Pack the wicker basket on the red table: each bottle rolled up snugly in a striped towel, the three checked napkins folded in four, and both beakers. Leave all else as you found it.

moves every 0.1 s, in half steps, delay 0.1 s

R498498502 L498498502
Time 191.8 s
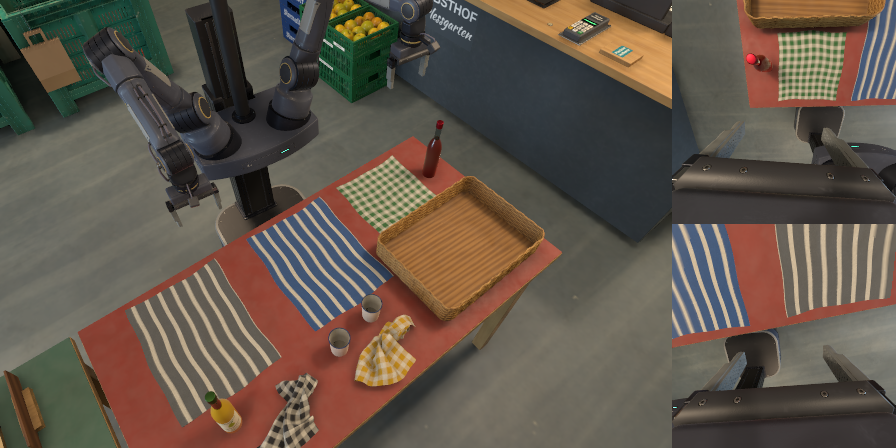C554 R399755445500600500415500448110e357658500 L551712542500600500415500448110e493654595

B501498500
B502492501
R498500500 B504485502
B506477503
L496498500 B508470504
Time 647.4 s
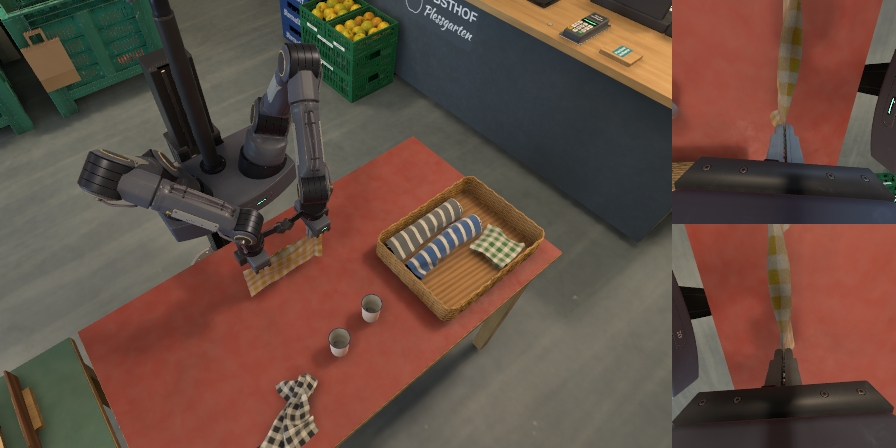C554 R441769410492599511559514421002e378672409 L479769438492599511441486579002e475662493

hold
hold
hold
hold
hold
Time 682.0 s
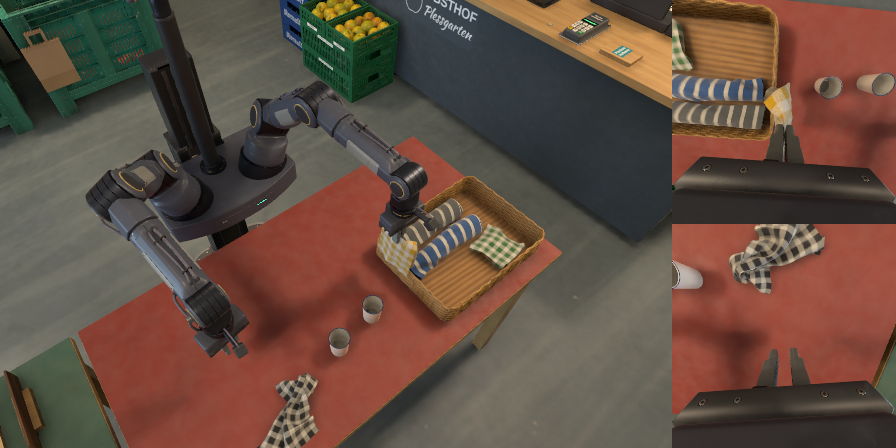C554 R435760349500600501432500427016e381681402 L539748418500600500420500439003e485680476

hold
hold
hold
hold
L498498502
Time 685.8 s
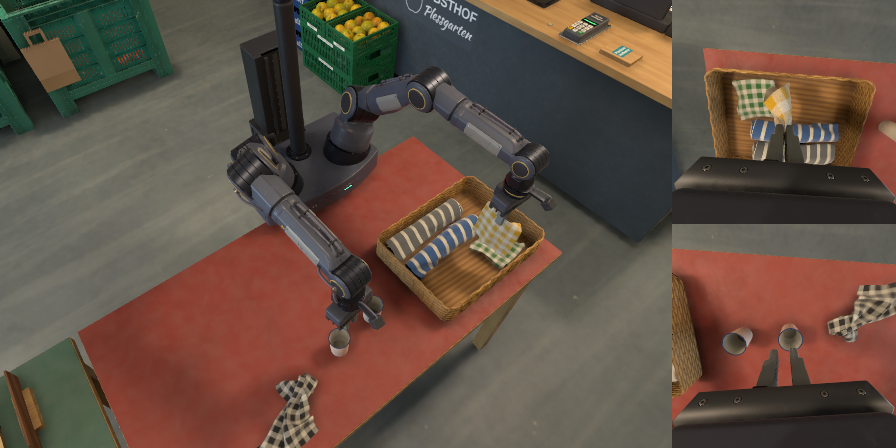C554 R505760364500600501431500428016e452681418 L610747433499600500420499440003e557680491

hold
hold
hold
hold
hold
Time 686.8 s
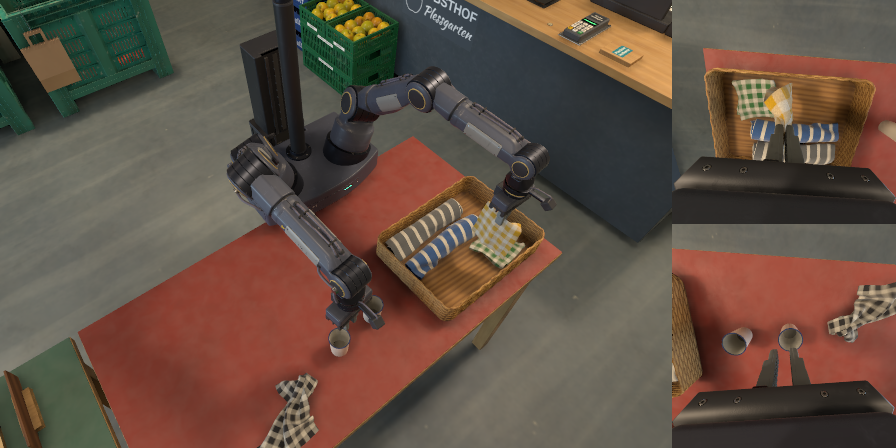C554 R505760364500600501431500428016e452681418 L610747433499600500420499440003e557680491

hold
hold
hold
hold
hold
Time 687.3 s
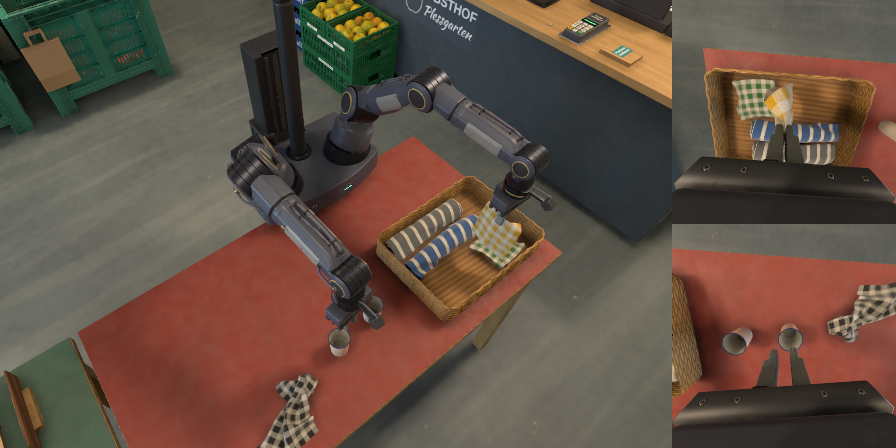C554 R505760364500600501431500428016e452681418 L610747433499600500420499440003e557680491

hold
hold
hold
hold
hold
L500504504
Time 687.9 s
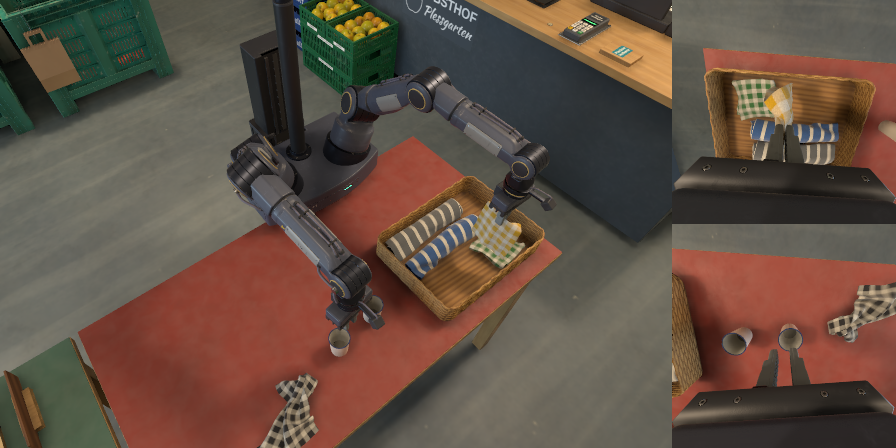C554 R505760364500600501431500428016e452681418 L610747433499600500420499440003e557680491

L502508504500500498500
L505514507
L505522509502500496500
L507530511504500496500
L509532511503500494500
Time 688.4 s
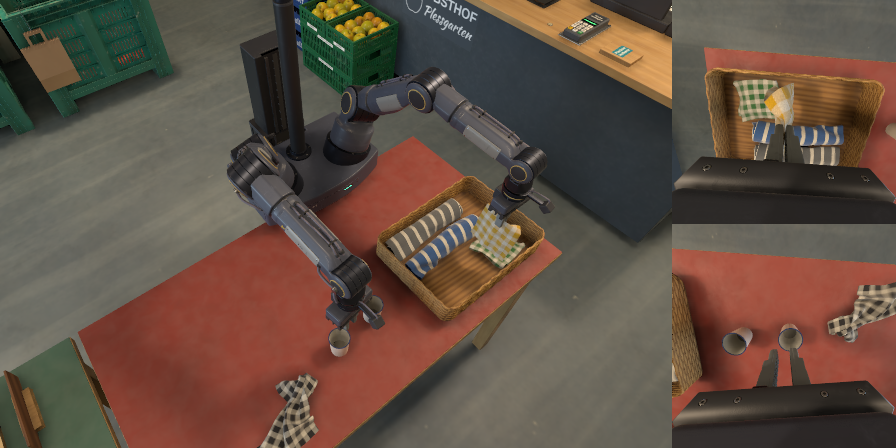C554 R505760364500600501431500428016e452681418 L611752434501600501420502440003e557681490

L511534511503500494500
L509534509503500494500
L507536509505500494500
L505536509505500492500
L505536507505500492500
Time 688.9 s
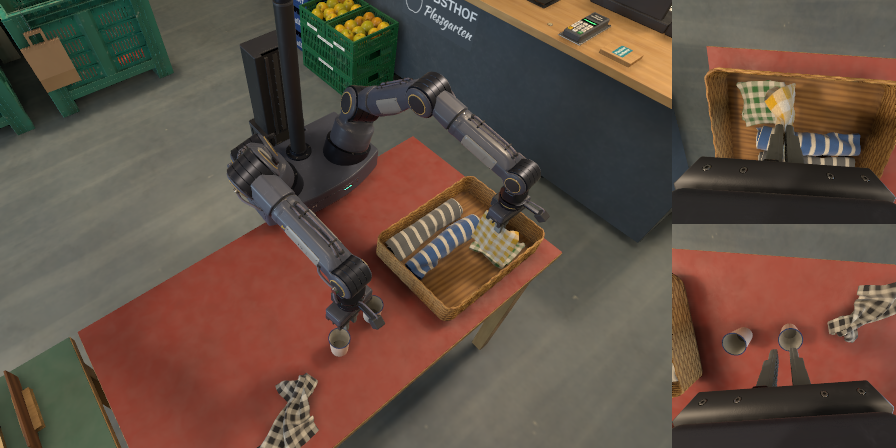C554 R505760364500600501431500428016e452681418 L614763436507600505420509440003e557683488

L504536504505500491500
L502534504507500491500
L498532502507500491500
L494532499507500491500
L491530495507500489500
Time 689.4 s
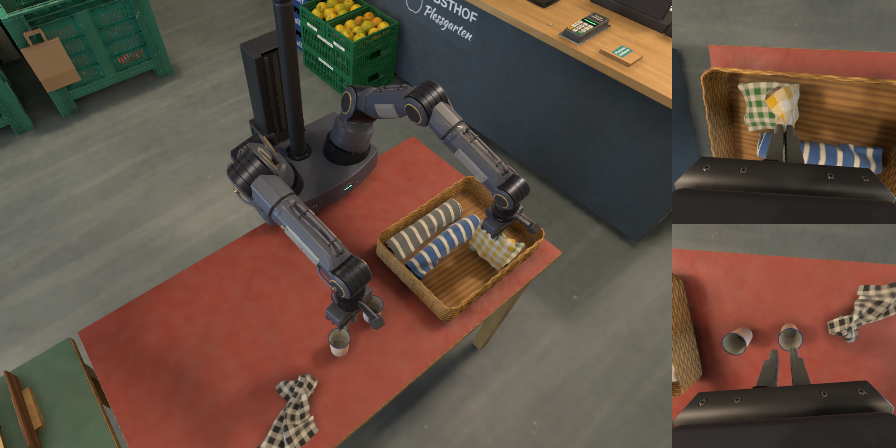C554 R505760364500600501431500428016e452681418 L614773436515598511421519441003e554687483

L485530492507500489500
L483528490507500489500
L483526490507500489500
L481526490507500491500
L481524490507500491500
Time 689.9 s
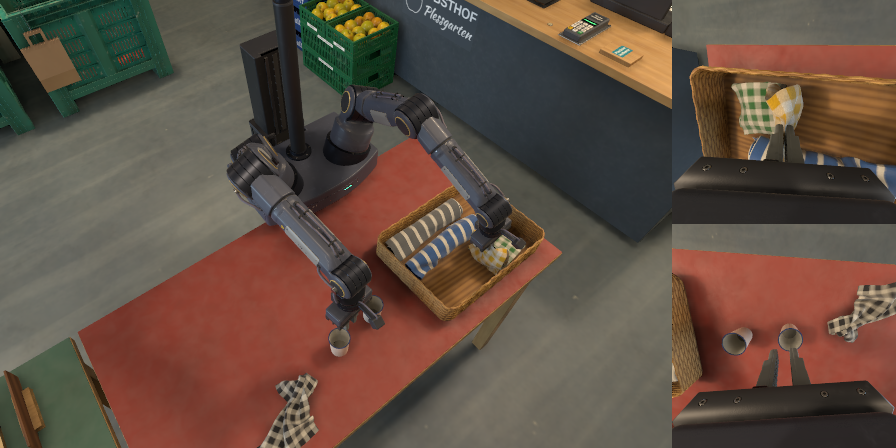C554 R505760364500600501431500428016e452681418 L611780433525595518424530443003e549691477

L481526490507500491500
L479526488505500491500
L479524488505500492500
L479524488505500492500
L479524486505500492500
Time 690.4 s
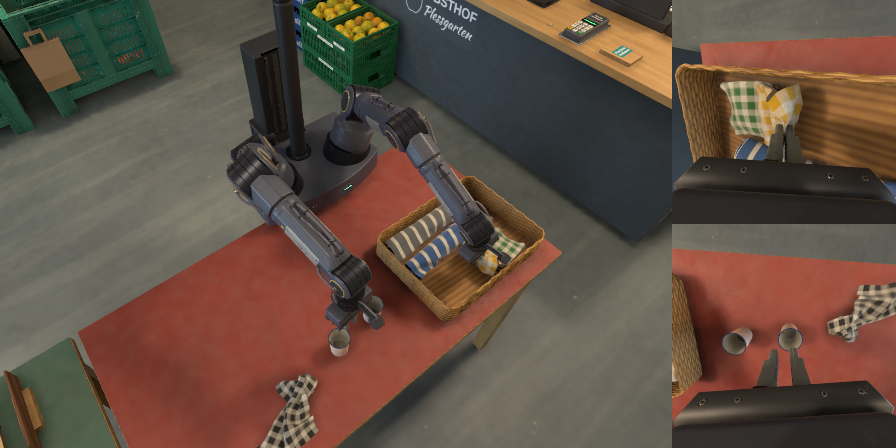C554 R505760364500600501431500428016e452681418 L605788429533591524427540445003e542698470

L477522485505500494500
L477522487505500494500
L477522485503502494500
L477522485505502494500
L476520485505500494500
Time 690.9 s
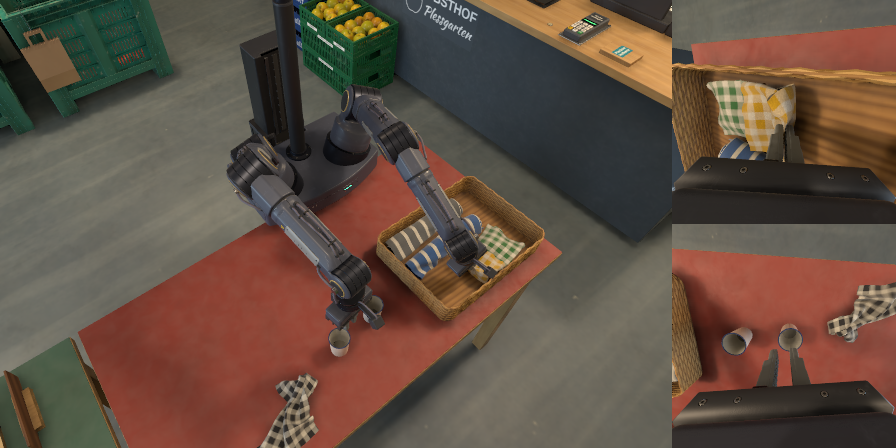C554 R505760364500600501431500428016e452681418 L599795425538588528429547448003e537706466

L476520485503500494500
L477516485500500496500
L481512490
L487508492500500500500
L490506497
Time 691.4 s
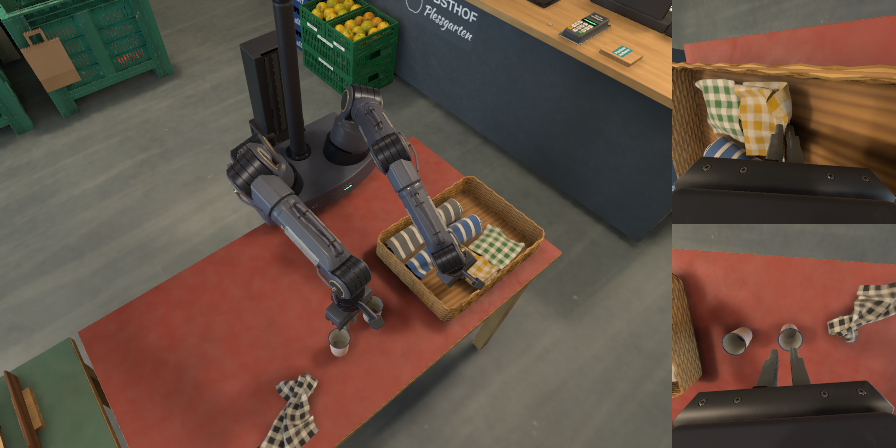C554 R505760364500600501431500428016e452681418 L593799421540587529430550448003e534711463

hold
hold
L500498502
hold
L500498502500500500513
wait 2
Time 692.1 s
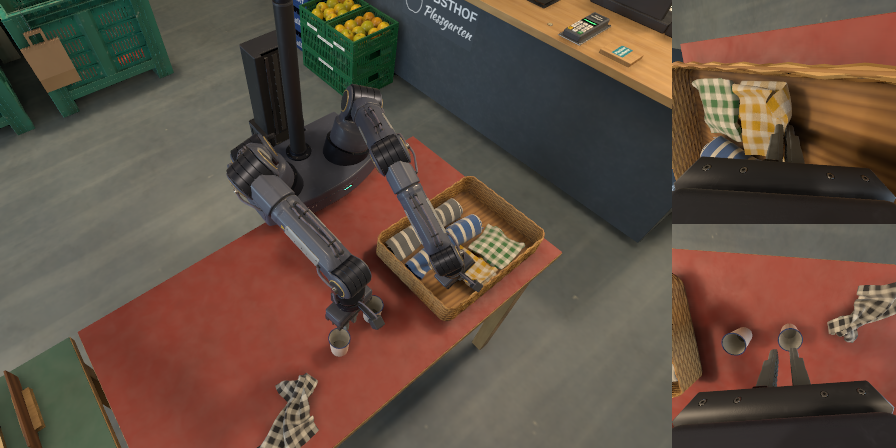C554 R505760364500600501431500428016e452681418 L593799420540587529430550448003e533712463

hold
hold
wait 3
L498500502
L496500500498500502500
L491498495495500506500
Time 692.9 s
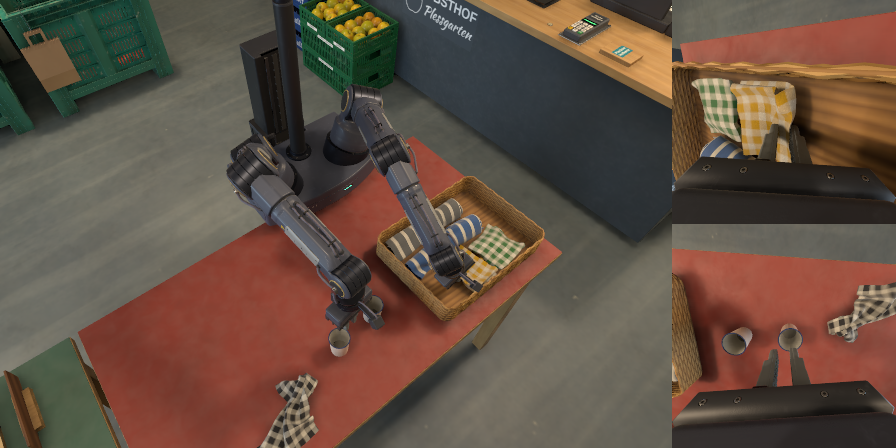C554 R505760364500600501431500428016e452681418 L592800420540587529430549448016e533712463

L487496492495498508500
L483496490493498509500
L479496488490500513500
L477492487488500517500
L477486487486500519500
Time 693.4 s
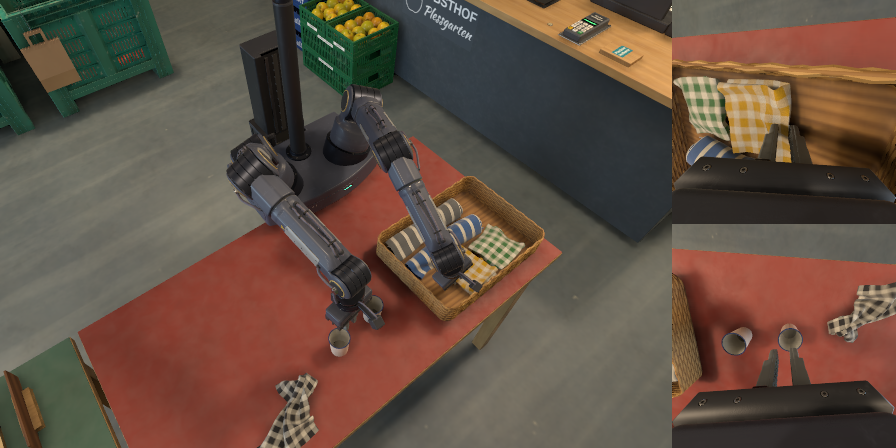C554 R505760364500600501431500428016e452681418 L587799416530593522426537444016e536708465

L479478488486500519500
L483468488486500519500e517472514
L485460492486500519500e516468516
L485450494488500519500
L486440496490500515500
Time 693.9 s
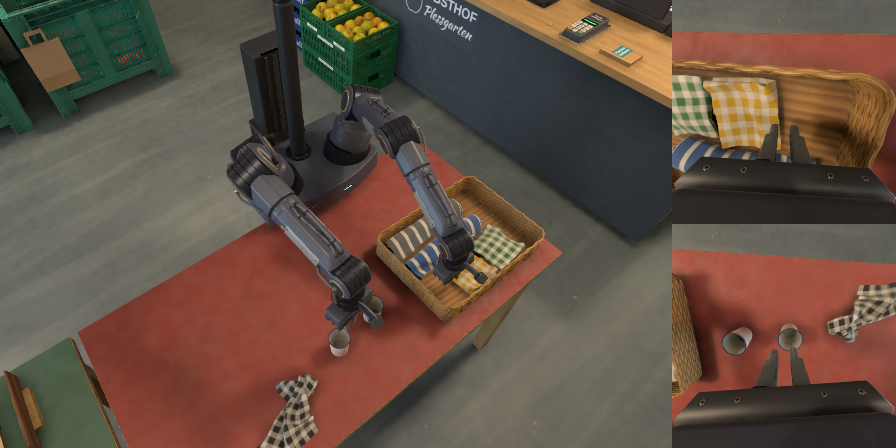C554 R505760364500600501431500428016e452681418 L582789413513599510421516441016e540699470

L488434499491500511500
L486428500493500509500
L486422502495500509500
L488420503495500508500
L487422505495500506500
